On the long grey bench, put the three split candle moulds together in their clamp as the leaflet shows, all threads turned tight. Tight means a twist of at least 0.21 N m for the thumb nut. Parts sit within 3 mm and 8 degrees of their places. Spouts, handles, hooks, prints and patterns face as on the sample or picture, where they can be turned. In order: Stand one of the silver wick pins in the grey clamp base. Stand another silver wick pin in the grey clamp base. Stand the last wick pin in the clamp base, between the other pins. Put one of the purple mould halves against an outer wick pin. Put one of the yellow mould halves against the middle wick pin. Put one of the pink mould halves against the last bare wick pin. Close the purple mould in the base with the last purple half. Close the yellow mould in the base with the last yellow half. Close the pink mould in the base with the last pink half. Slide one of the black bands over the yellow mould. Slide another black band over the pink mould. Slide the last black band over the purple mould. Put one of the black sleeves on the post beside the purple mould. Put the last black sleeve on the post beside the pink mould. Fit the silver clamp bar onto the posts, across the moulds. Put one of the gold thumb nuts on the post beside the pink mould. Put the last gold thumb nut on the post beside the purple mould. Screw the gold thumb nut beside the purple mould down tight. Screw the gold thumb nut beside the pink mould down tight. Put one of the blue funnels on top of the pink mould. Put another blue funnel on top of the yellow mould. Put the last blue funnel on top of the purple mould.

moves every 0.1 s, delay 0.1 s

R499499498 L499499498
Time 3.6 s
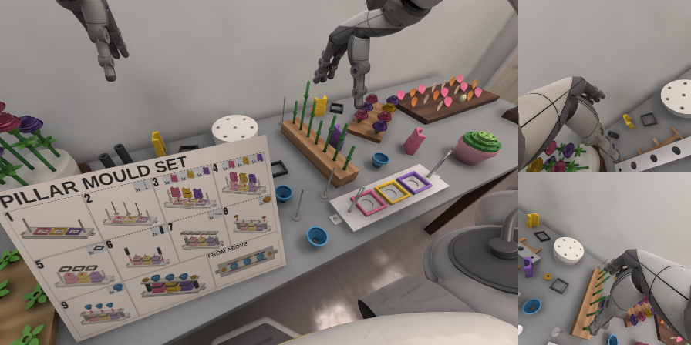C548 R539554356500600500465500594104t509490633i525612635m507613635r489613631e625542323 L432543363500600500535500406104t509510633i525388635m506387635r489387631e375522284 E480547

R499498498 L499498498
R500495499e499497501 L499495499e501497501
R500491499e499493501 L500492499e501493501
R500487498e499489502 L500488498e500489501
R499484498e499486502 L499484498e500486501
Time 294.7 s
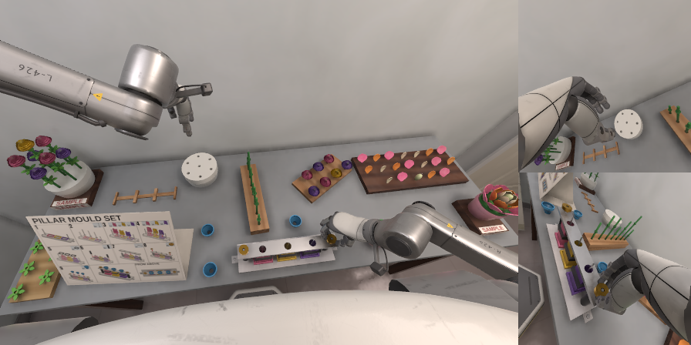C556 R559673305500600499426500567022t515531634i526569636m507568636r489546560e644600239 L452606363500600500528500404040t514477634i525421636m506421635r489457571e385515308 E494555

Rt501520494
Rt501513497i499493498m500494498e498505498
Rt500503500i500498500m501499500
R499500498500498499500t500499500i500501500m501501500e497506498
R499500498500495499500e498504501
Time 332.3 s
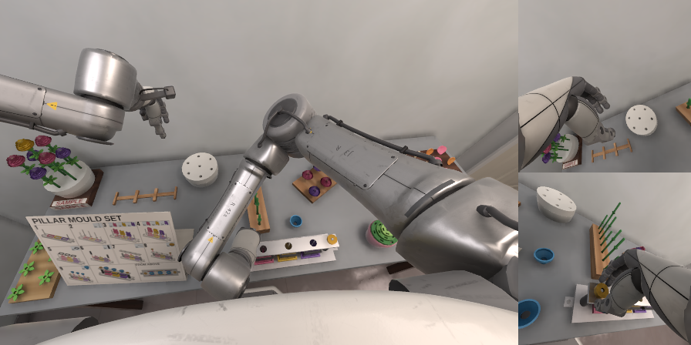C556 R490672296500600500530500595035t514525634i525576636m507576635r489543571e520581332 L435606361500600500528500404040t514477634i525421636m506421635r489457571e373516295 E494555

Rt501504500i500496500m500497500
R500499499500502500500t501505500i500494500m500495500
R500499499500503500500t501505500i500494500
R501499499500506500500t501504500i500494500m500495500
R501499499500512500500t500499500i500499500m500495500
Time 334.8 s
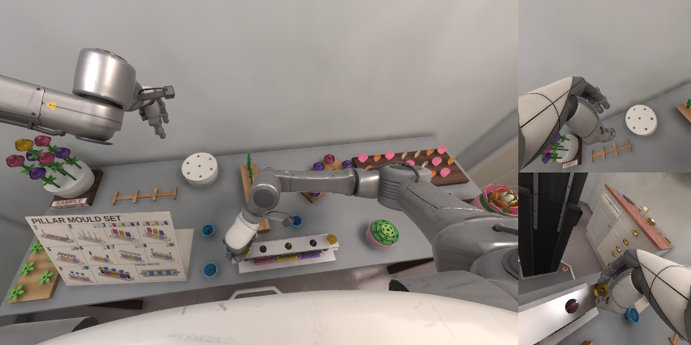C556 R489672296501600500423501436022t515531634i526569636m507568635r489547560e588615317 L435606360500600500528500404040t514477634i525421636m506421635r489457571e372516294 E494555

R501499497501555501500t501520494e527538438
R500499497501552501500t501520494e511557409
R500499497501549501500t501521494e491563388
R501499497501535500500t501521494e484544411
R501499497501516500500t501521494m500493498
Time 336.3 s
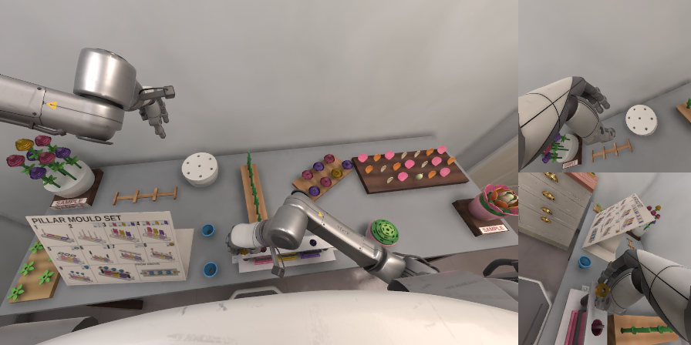C556 R490672296500600501401500515027t515528634i526571636m507571635r489547560e593643267 L435606361500600500528500404040t514477634i525421636m506421635r489457571e372516295 E494555

R500500499499453500500t499496500i500506499m500506500r500498505
R501499501499447500500i500504500r500499506e490473571
R501499502499445500500t500500499i500501500m500501500r500499506
R501499501500445500500t500501500r500499505
R500499499500445499500r500498504
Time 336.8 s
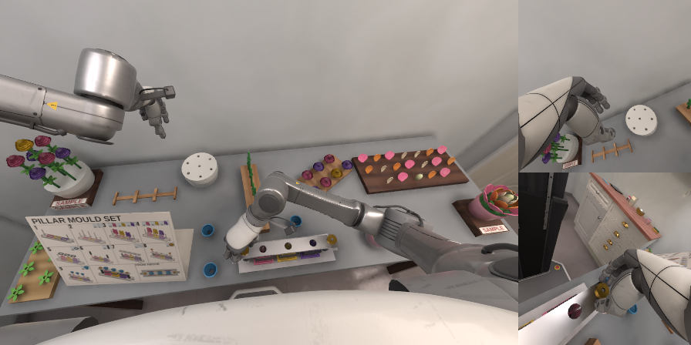C556 R489673296500600501426500432036t514525634i526577636m507577635r489545567e589633294 L435607361500600500528500404040t514477634i525421636m506421635r489457571e372516294 E494555

R500499498499445499500r500499503
R500499499499445499500
R500499499500444499500r500500501
R500499499500444499500e448466537
R500499499500445499500e445450542
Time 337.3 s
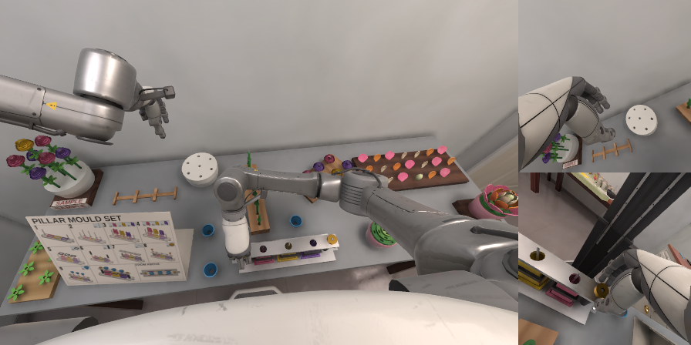C556 R489673295499600500520500402035t514526634i526577636m507576635r489544571e566621316 L435606361500600500528500404040t514477634i525421636m506421635r489457571e372516294 E494555

R501499500500445499500e443446537
R502499500500445499500e443451525
R502499499500445499500e446459514
R502499499501445499500
R502499499501445500500
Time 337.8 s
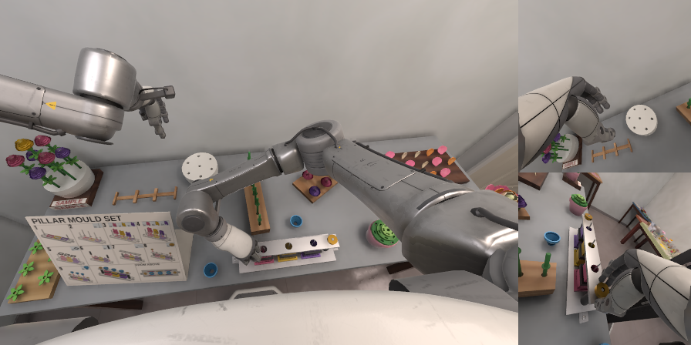C556 R489672295500600500594500466035t514526634i526577636m507576635r489544571e538597332 L435606360500600500528500404040t514477634i525421636m506421635r489457571e373516294 E494555

R501499499500445500500
R501499499500445499500e469477497
R501499499501461499500e481487497
R501499499501483500500
hold
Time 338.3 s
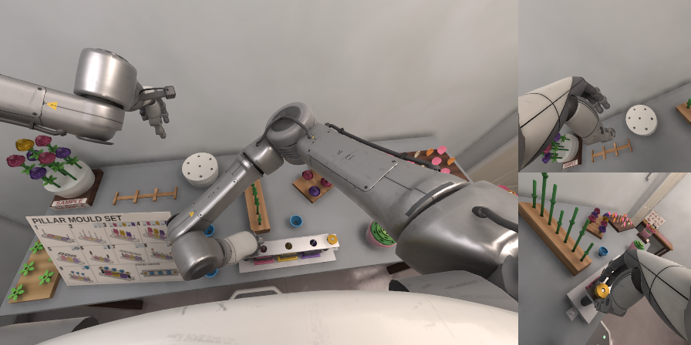C556 R490672296500600500587500549035t514526634i526577636m507576635r489544571e521585332 L435606361500600500528500404040t514477634i525421636m506421635r489457571e373516295 E494555

hold
R501500499500502500500t500502500i500496500m500497500
Rt501505500i500493500m500495500
R501499499500503500500m500495500
R501499499500506500500t501505500i499493500m500495500
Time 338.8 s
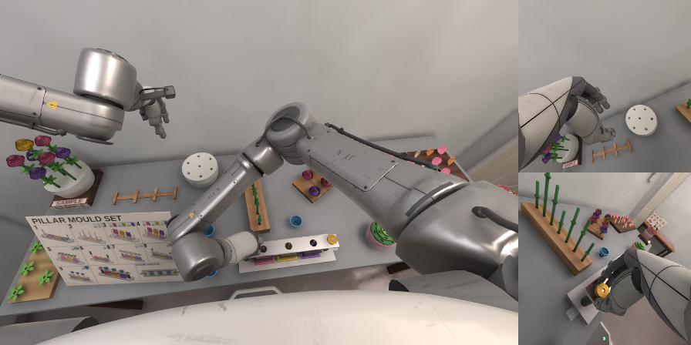C556 R489673295500600500587500548028t515528634i526572636m507573635r489544571e521585331 L435606361500600500528500404040t514477634i525421636m506421635r489457571e373516294 E494555

R502499500500512500500t500499500i499493500m500495500
R502500500500520500500t500501499i499497499m500499499
R501500500500533500500t501509498i499495498m500497498r500500499e512505503
R501500498500544501500t502519495i499494497m500494497r500500497
R500499499501549501500t502520494i499492497m500492497
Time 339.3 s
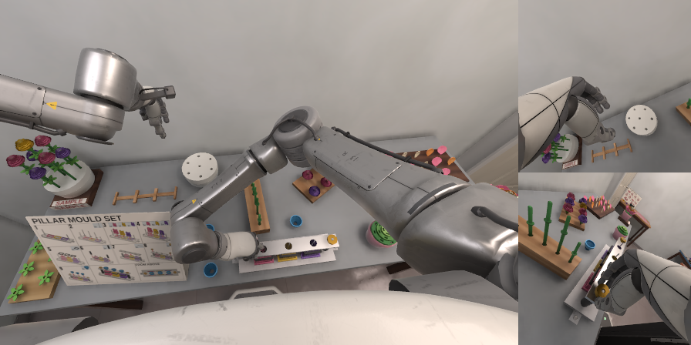C556 R489673296500600500600499510024t515530634i526568636m507570635r489544571e525588332 L435606361500600500528500404040t514477634i525421636m506421635r489457571e373516294 E494555

R501499499500550500500t502520494i499490497m500490496r500500497
R502499498500550501500t501518495r500500497
R501499499500550501500t501518495i498490497r500500497
R501499499500550501500t501518494r500500497
R501499499500550501500t501518494r500501497
